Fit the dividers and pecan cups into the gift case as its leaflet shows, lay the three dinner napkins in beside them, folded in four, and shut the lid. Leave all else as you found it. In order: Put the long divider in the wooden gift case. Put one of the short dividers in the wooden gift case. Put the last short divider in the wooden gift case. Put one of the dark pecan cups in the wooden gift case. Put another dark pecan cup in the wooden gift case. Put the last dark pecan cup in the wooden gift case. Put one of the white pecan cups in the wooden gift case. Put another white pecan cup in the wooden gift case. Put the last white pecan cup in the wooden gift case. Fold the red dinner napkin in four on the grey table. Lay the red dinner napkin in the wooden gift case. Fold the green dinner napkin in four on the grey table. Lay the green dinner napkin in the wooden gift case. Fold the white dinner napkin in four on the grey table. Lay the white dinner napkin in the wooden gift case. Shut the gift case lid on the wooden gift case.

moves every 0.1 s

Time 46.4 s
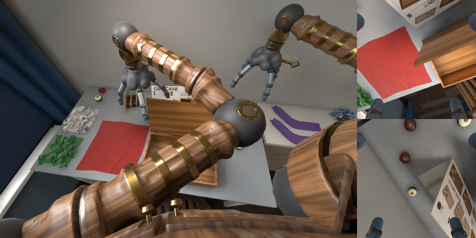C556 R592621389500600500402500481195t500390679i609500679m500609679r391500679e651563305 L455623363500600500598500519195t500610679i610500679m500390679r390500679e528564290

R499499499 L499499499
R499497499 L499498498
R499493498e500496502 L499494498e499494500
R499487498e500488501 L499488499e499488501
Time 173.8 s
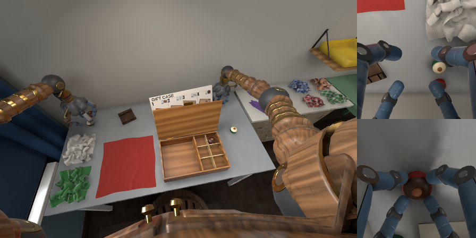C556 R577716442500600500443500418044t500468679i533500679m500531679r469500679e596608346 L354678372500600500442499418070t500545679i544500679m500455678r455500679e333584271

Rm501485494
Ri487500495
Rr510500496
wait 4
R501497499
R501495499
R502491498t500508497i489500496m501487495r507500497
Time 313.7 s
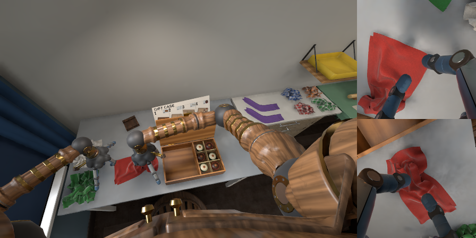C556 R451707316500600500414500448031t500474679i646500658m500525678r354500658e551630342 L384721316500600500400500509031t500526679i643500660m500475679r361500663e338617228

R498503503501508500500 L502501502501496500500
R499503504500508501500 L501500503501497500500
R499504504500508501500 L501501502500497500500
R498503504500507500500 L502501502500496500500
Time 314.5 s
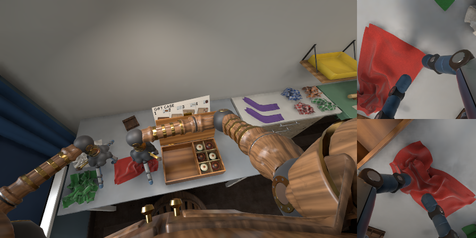C556 R448711320500600500404501473032t500474679i646500658m500525679r354500658e550634339 L384723319500600500400500496031t500526679i643500660m500474679r360500663e340621229

R498503503500507501500 L502501502500496500500
R498503504500508501500 L502501502500497500500
R499504504500508500500 L501501502500497500500
R499504503500507500500 L501502502500496500500
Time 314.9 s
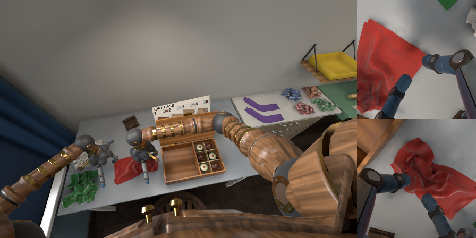C556 R447712322500600500401500484032t500474679i646500658m500525679r354500658e550637337 L384724320500600500400500490031t500526679i643500660m500474679r360500663e341623230

R498504504501507500500 L502502503501496500500
R498503504501508500500 L503502503501496501500
R499504505500508501500 L502502503500496501500
R500506506500507501500 L502503503500497500500
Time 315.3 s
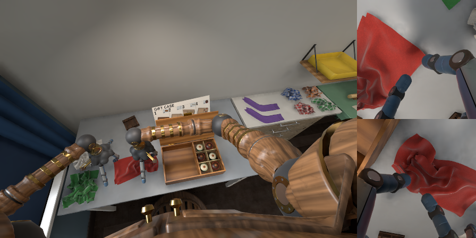C556 R445714325500600500400500496032t500474679i646500658m500525679r354500658e549639335 L385725321500600500401500484031t500526679i643500660m500474679r360500663e343625231

R501509509500504500500e498499500 L503504503
R501511511 L503506504
R502512513 L503507504
R503513514 L504507504
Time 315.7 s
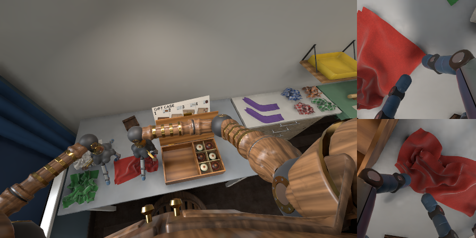C556 R446720330501600500400501500032t500474679i646500658m500525679r354500658e549639334 L386728323500600500402500483031t500526679i643500660m500474679r360500663e344627233

R503514514 L504506504
R504515513 L504507504
R504515512 L504508504
R503516510 L504508504
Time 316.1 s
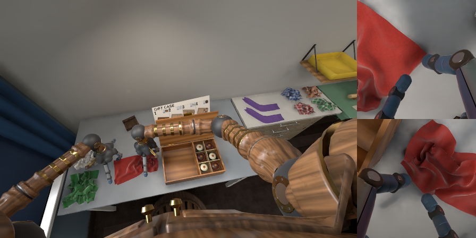C556 R446726335500600500400500500032t500474679i646500658m500525679r354500658e549640334 L387732325500600500401500483031t500526679i643500660m500474679r360500663e346629235

R502516506 L504507504
R502516502 L503506504
R501513500 L503505503
R501510500e497500499 L503503502
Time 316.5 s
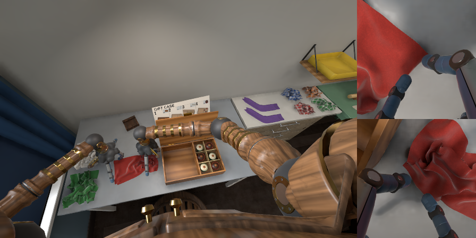C556 R447734338500600500400500500032t500474679i646500658m500525679r354500658e548641332 L388735328500600500401500483031t500526679i643500660m500474679r360500663e347631238

R501507499e497499500 L502502500
R501504499e498500500 L501501500
R501501499
hold
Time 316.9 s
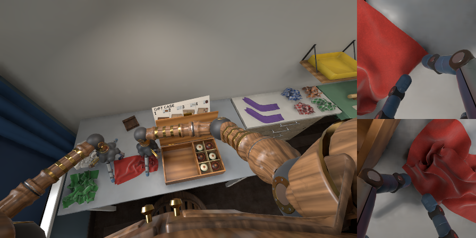C556 R447736338500600500400500500032t500474679i646500658m500525679r354500658e548641332 L388736328500600500401500483031t500526679i643500660m500474679r360500663e348631238

hold
R501500499 L502500499
R501502499 L502502499
R501504499 L503504499
R500506499 L503506500
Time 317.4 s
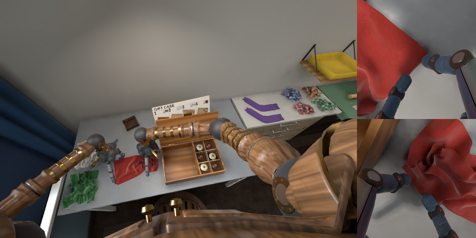C556 R447737338500600500400500500032t500474679i646500658m500525679r354500658e548642332 L388738328500600500402500483031t500526679i643500660m500474679r360500663e348632238

R500508500 L504508500
R501509500 L504508500
R501509500 L504509500
R501509500 L503509500
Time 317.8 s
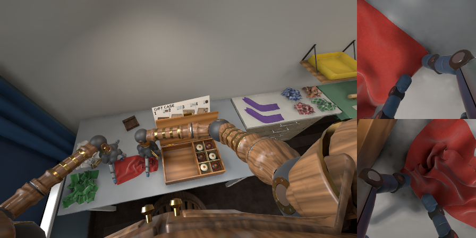C556 R446741338500600500400500500032t500474679i646500658m500525679r354500658e546643330 L389741328500600500402500483031t500526679i643500660m500474679r360500663e350634239

R501508500 L503508499
R500507499 L502507499
R500505499 L501504499
R501503499 L500502500
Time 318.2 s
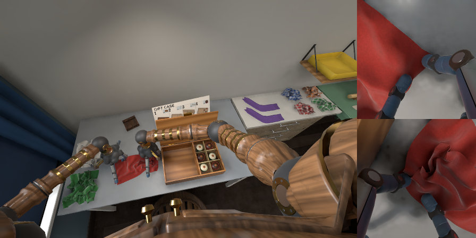C556 R446745338500600500400500500031t500474679i646500658m500525679r354500658e545644329 L390745328500600500402500483031t500525679i643500660m500475678r360500663e351635240

hold
Lt500501500
Lm500499501
Rm500501501 Lm500498501
Rt500502501m500498501 Lt500498501i503500497m499501501
Rt500504501m500496501 L501500499t500496501m499504501
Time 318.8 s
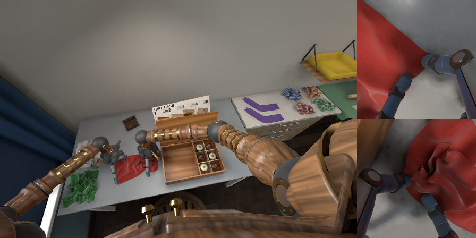C556 R446745339500600500400500500030t500475679i646500658m500525679r354500658e545644329 L390745329500600500402500483029t500524679i643500660m500476679r360500663e351635240

Rt500504500m500495500 Lt500496500
Rt500505500m500495500 L501501499t500495500i503500497m500505500
Rt500505500m500495500 Lt500495500m500506500
Rm500495500 Lt500495500m500505500
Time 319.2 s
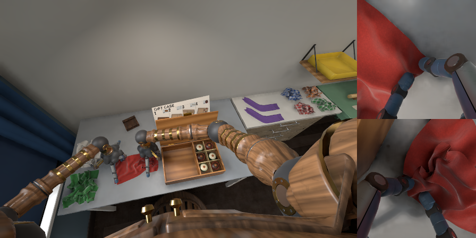C556 R446745339500600500400500500016t500482678i646500658m500518679r354500658e545644329 L390745329500600500402500483016t500518679i642500661m500482679r360500663e351635240

Rt500504500m500495500 Lt500495500m500505500
Rt500504500m500495500 Lt500495500m500505500
Rt500504500m500495500 Lt500495500m500505500
Rt500504500m500495500 Lt500495500m500505500
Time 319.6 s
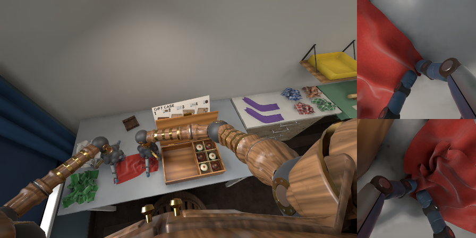C556 R446745339500600500400500500005t500487678i646500658m500512679r354500658e545644329 L390745329500600500402500483003t500511679i642500661m500488679r360500663e351635240

Rt500504500m500495500 Lt500496500m500505500
Rt500504500m500495500 Lt500495500m500501500
Rt500499500m500494502 Lt500497498m500505497
Rt500505497i499500501m500492496r501500501 Lt500491495i501500499m500513493r497500497
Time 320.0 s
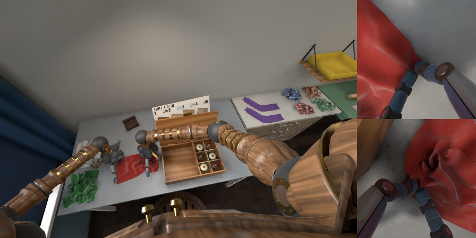C556 R446745339500600500400500500000t500488680i646500658m500508681r354500658e545644330 L390745329500600500402500483000t500508680i642500661m500488680r360500663e351635240

Rt500513494i495500505m500486491r505500505 Lt500488492i497500502m500520488r501500501
Rt500518491i493500506m500482486r507500506 Lt500486492i494500505m500522488r504500503
Ri491500507r509500507 Li493500505r505500504
Ri491500507r509500507 Li495500503r506500504
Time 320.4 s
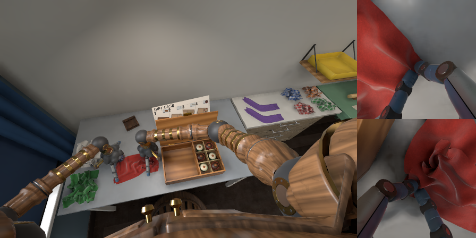C556 R446745339500600500400500500000t500490680i637500666m500509680r363500666e545644330 L390745329500600500402500483000t500509680i634500667m500490680r364500666e351635240

Ri494500504r506500504 Li496500503r506500504
Ri497500502r503500502 Li493500504m500520487r505500503
Lr506500504
Li497500502r506500504
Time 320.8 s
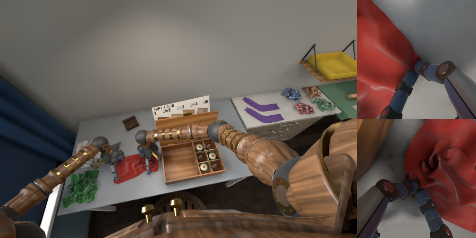C556 R446745339500600500400500500000t500490680i627500672m500509680r373500672e545644330 L390745329500600500401500483000t500509680i626500672m500490680r371500671e351635240

Li495500502r505500503
Ri502500499r498500499 Li496500502r502500501
hold
Li496500502r501500500
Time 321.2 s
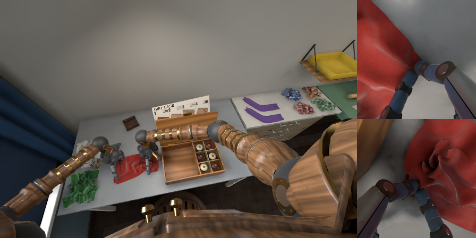C556 R446745339500600500400500500000t500490680i628500672m500509680r372500672e545644330 L390745329500600500402500483000t500509680i622500674m500490680r376500674e351635240

Lr502500501
Lr503500501
Li497500501r503500501
Lr503500501
Li498500501r504500502
Lr504500502
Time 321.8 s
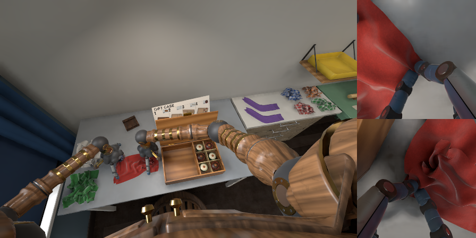C556 R446745339500600500400500500000t500490680i629500671m500509680r371500671e545644330 L390745329500600500401500483000t500509680i616500677m500490680r381500676e351635240

R501501499 L500500499i499500500
R501499498 L500498499
R501495498 L500494498
R501490497 L501489497
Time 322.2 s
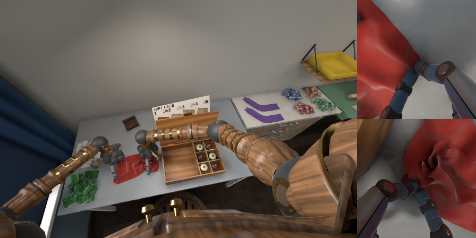C556 R446744338500600500400500500000t500490680i629500671m500509680r371500671e546644329 L390744328500600500401500483000t500509680i615500677m500490680r384500677e350634239

R501484496 L501484496
R501481495e501494506 L501481495
R501480494e501493507 L500479493
R500479493 L499478492
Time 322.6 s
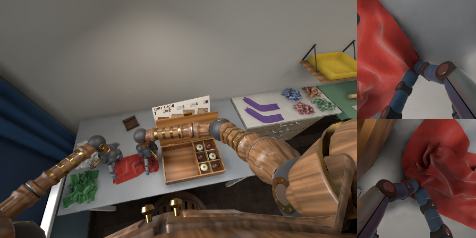C556 R446736336500600500400500500000t500490680i629500671m500509680r371500671e548642332 L390736326500600500402500483000t500509680i615500677m500490680r384500677e347631237

R499478491 L499479490
R499478489 L499479489
R499479488 L499479488
R499479488 L499479488
